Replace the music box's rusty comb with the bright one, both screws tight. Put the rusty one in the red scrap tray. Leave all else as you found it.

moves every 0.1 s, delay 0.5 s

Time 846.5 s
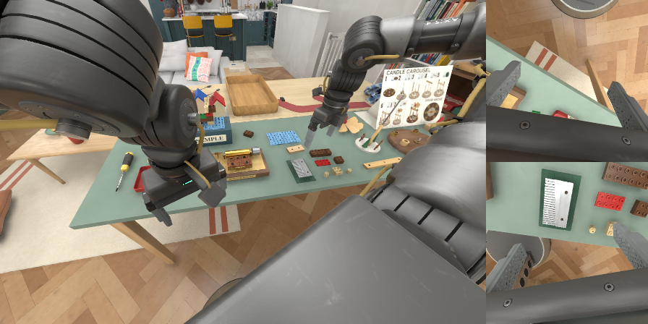C546 R570594366500600500584500555110e616508328 L478580291500600500416500446110e422493268 E468547

hold
R500498500 L500498500
R500493500e500493500 L500493500e500493500
R500485500e500485500 L500485500e500485500
R500477499e500478500 L500478500e500478500
R500472499e500475499 L499473499e500475498
R500472499e500474499 L499472499e500474498
R500473500e499474499 L500472500e500474498
R499476500e499476500 L500475500e500476500
R499477500e500477500 L500477500e500477500
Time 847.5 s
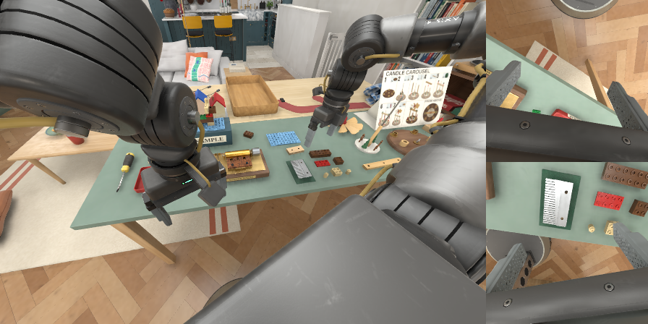C546 R570594366500600500584500555110e616507327 L478580292500600500416500446110e422492268 E468547

R500477500e500477500 L500477499e500477500
R500477500e500477500 L500478499e500477500
R500477500e500477500 L500478499e500478501
R500476500e500477500 L500477500e500477501
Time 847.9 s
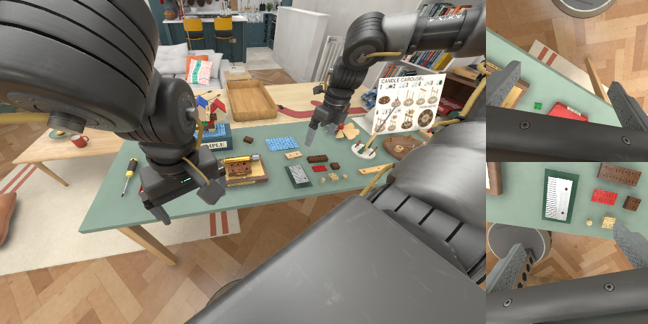C546 R570592366500600500584500555110e616506327 L478578292500600500416500446110e422491267 E468547

R500477500e500477500 L500477500e500477501
R500477500e500477500 L500477500e500476500
R500481499e500479502 L500481500e500479502
R500487499e501484502 L500487500e500484503
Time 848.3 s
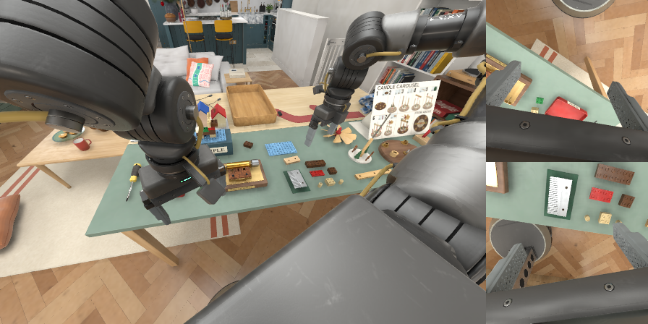C546 R570592366500600500584500555110e616506327 L478578291500600500416500446110e422491267 E468547

hold
hold
hold
hold
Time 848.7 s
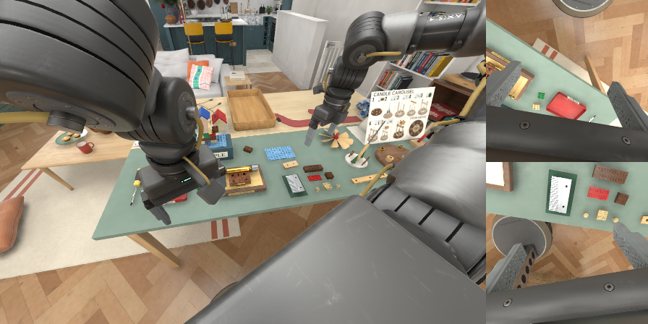C546 R570592366500600500584500555110e616506327 L478579291500600500416500446110e422491267 E468547

hold
hold
B501500495
B505500484
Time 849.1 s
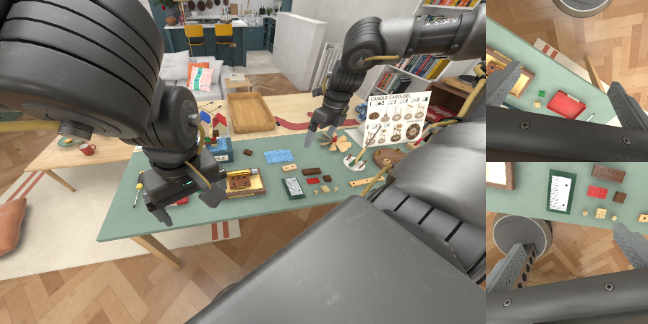C546 R570594366500600500584500555110e616508328 L478581291500600500416500446110e422493268 E468547

B509500469
R501500501 B513499454
R502501501 L501500502 B516499442
B519499433
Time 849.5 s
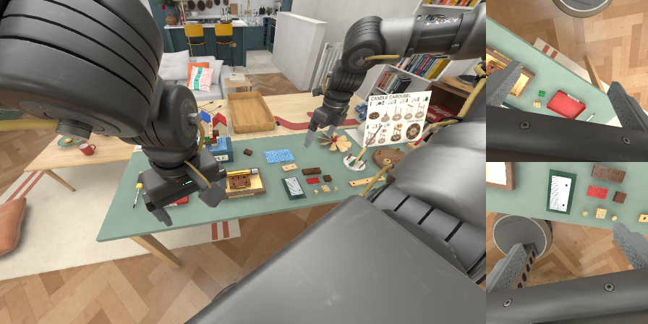C546 R570594366500600500584500555110e616508327 L478580292500600500416500446110e422493269 E468547

B521499427
B522498423
R500499499 B522498422
B522498425
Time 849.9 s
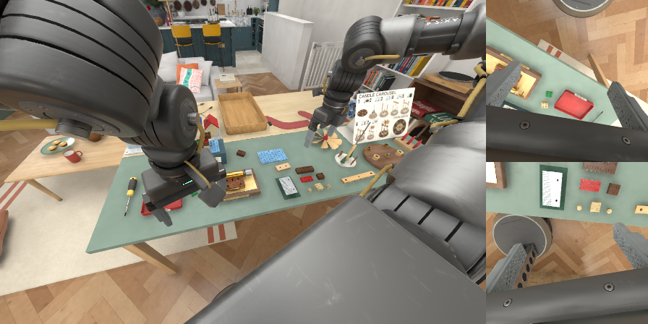C546 R571594366500600500584500555110e618508326 L478580292500600500416500446110e423493271 E468547

B520499434
B517499443
R499499500 B513499453
B509499465
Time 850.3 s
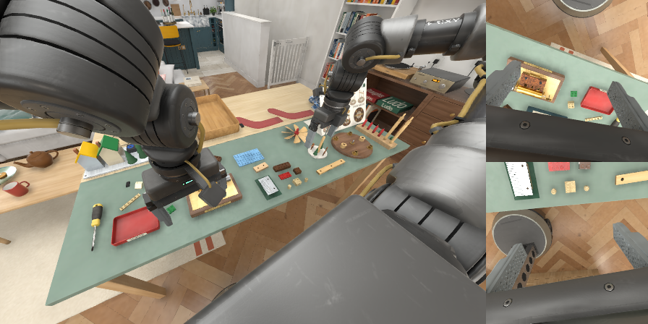C546 R571594366500600500584500555110e619508325 L478580292500600500416500446110e423493272 E468547

R499499499 B505500481
R498499499
hold
L498500499
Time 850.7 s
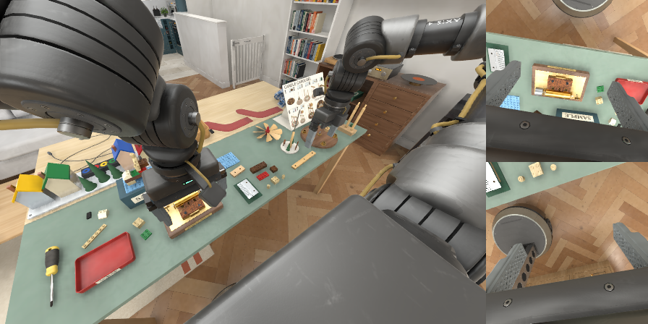C547 R571594365500600500584500555110e618508325 L478580291500600500416500446110e423493270 E468547

hold
hold
hold
E508501
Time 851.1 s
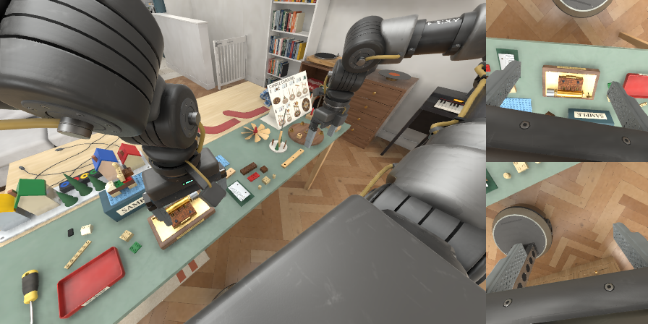C546 R570594366500600500584500555110e616508327 L478580292500600500416500446110e422493268 E468547

E532506
E565512
E599518
E620522
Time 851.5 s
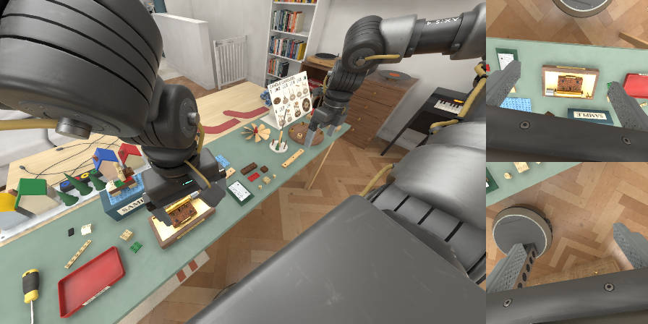C546 R570594366500600500584500555110e616508327 L478580292500600500416500446110e422493268 E468547

E624523
E609520
E577514
hold
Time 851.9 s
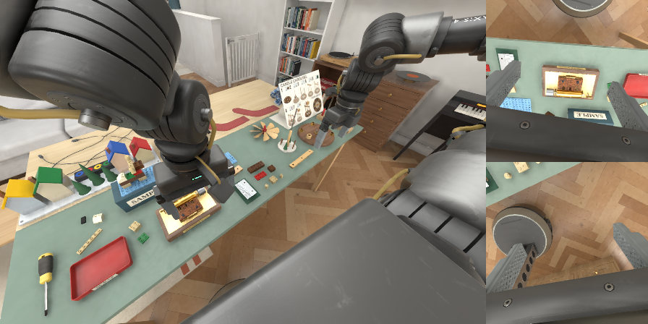C548 R590593355500600500591500542110e629508310 L488580295500600500409500458110e429492280 E476548

hold
hold
hold
hold
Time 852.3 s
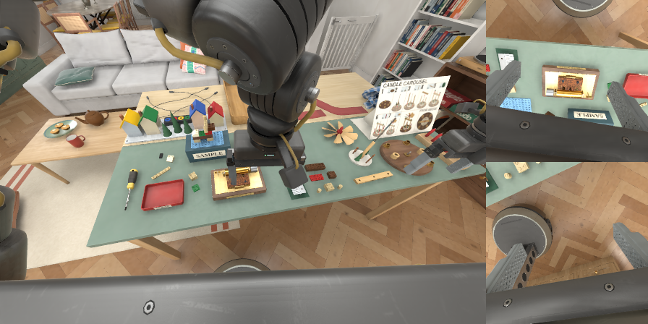C553 R640592296500600500600500490110e652506238 L522578296500600500400500510110e464491312 E506554

hold
hold
hold
R500500499501499501500
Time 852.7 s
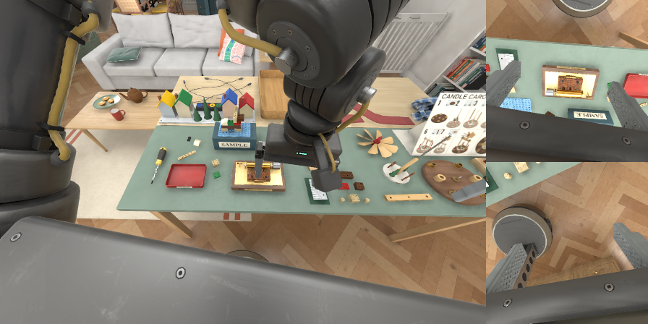C554 R644591287500600500599500484110e652506228 L526578294500600500401500516110e469490315 E510554

R500500498501497501500
R500501497502495502500
R499501497503492503500
R498502497504490505500
R497502497506487506500e506515482
R495504497507485507500
R493505498509482507500
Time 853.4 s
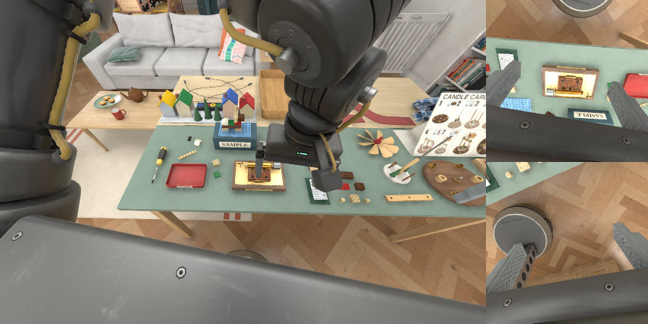C554 R645591287499600501599502487110e653507227 L526578294500600500401500516110e469490315 E510554

R490506500510479507500
R487506503511476507500
R483507507513473508500
R479507511515471508500e508535491
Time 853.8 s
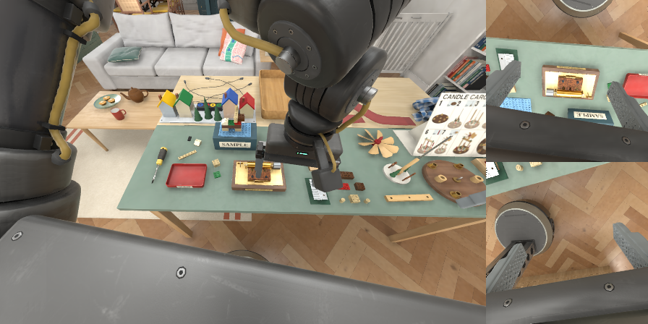C554 R643592286490599508599510504110e656513220 L526578294500600500401500516110e469490315 E510554

R475506514517469507500e509540494
R471503517519467506500e508541501
R468501521521465505500e508540507
R465498524523464504500e506538515
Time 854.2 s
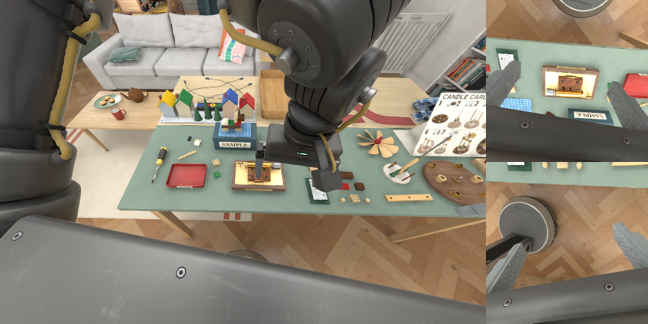C554 R639595286476596517592516536110e659524213 L526578294500600500401500516110e469491315 E510554

R462495526524462502500e505536520
R459491526526461501500e503532526
R457488526527461500500e503527531
R457485525527462499500e501519534
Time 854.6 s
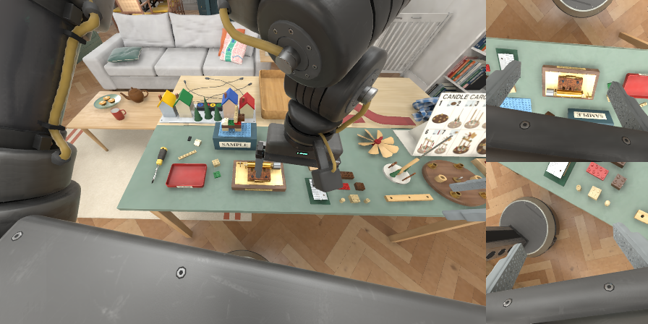C554 R628596293459587525566509575110e662540214 L526578294500600500401500516110e469490315 E510554

R457481524527462497500e498513538
R458479521527463496500e497508539
R460479519527465496500e496505538
R463479515525467496500e495498535
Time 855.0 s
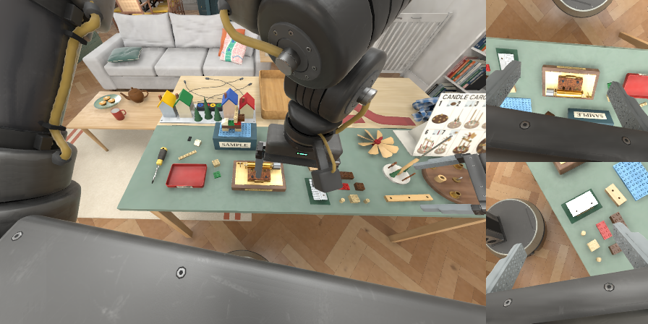C554 R611593304441576527514476596110e663553223 L526578294500600500401500516110e469490315 E510554

R465479513524469495500e494494535
R468480510522471495500e494491534
R471482508520474495500e494489530
R476483506518477495500e495488526
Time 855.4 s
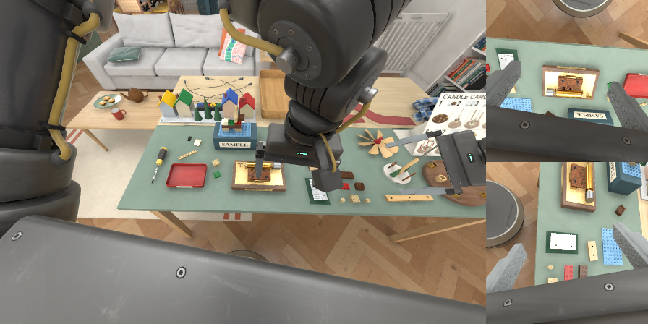C554 R597586311433570523473448581110e663556238 L526577294500600500401500516110e469490315 E510554

R480486504515481495500e494489522
R483488502513484496500e495490517
R487491501510487497500e495490512
R491493501507490498500
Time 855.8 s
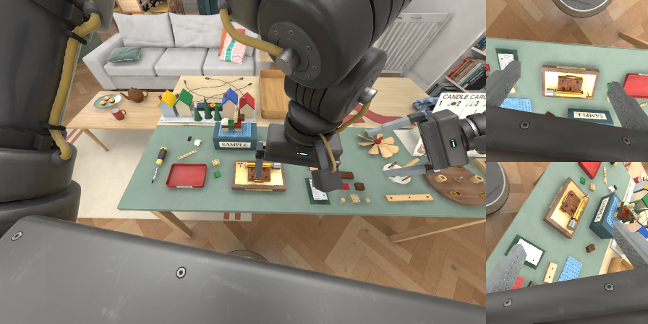C554 R584579315429569516443431545110e660553252 L526578294500600500401500516110e469490315 E510554

R494496501504494499500
hold
hold
hold
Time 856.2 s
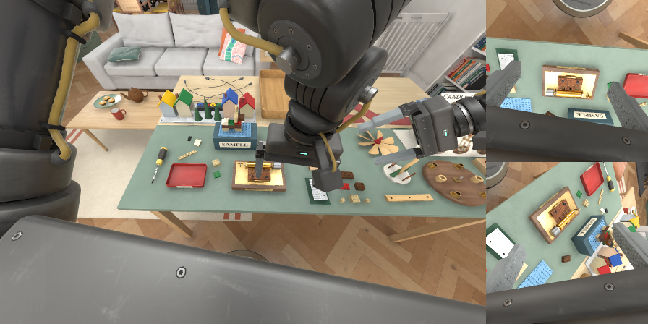C554 R577574316430570513432429518110e658549259 L526578294500600500401500516110e469490315 E510554

L493502504500490500460
L484505508500478500460
L473509514500463500460
L466511518500454500460
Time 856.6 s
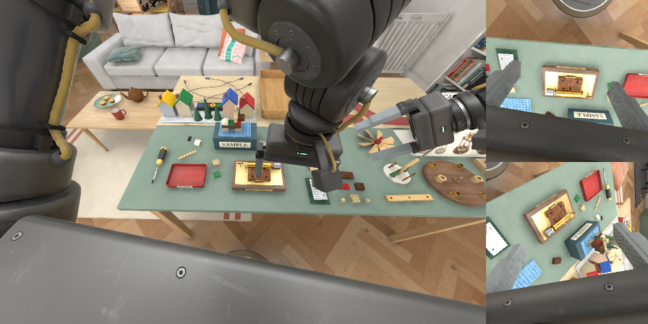C554 R576573316430570511430429511110e657548260 L526578294500600500401500516110e469490315 E510554

L462513520500447500462
L461512520500445500500
L461512519500445500500e461511514
L461513520500444500500e460510512
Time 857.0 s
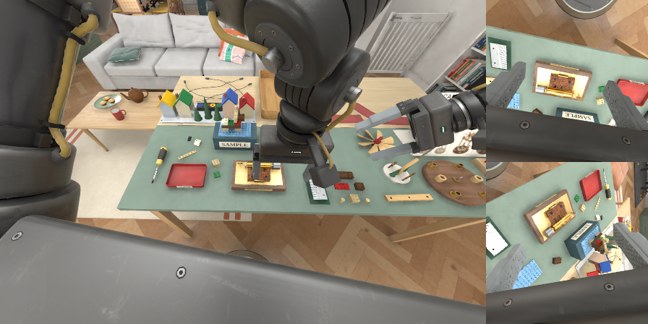C554 R576573316430570511431429512110e657548261 L521579297500600500400500491085e464492318 E510554

L461514520500444500500
L461513521500445500500
L461514521500445501500e460507503
L461514520500445501500e461501497
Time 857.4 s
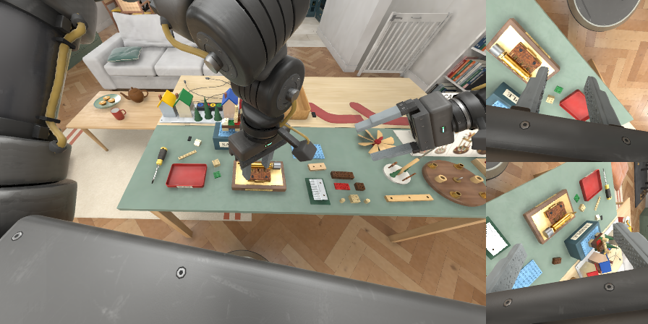C554 R576573316430570511431429512110e657548260 L507584305500600500431500428047e450498325 E510554

L461515520500445501500e461503497
L462514519500445500500e460510500
L461516520500444500500e460516501
L461517521500445500500e461517499
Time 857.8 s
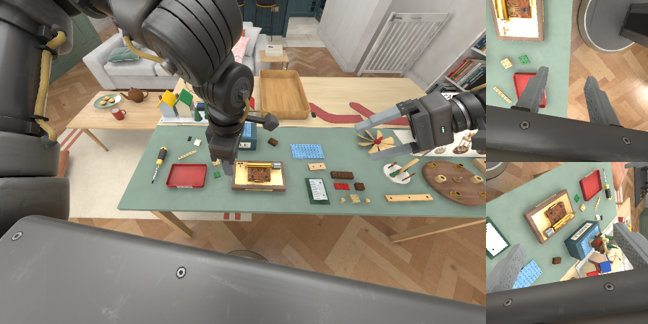C554 R576573316430570511431429512110e657548260 L492590312500600500498500400047e435502328 E510554

L460518521500445501500
L462517520501445501500
L462517520501444500500
L462517520501445500500
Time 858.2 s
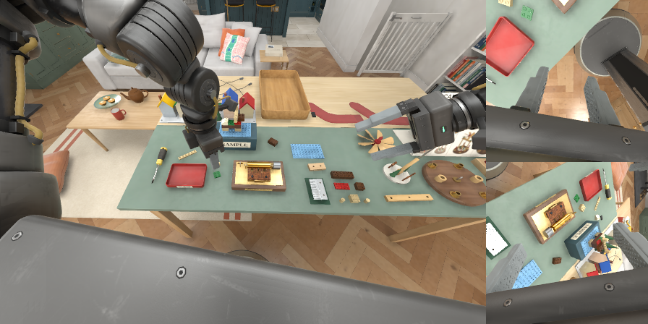C554 R576573316430570511431429512110e657548260 L475597321500600499572499431047e419505328 E510554

L461519520500445500500e465519490
L460520521500445500500e468518489
L461520521500445500500
L462519520500445501500
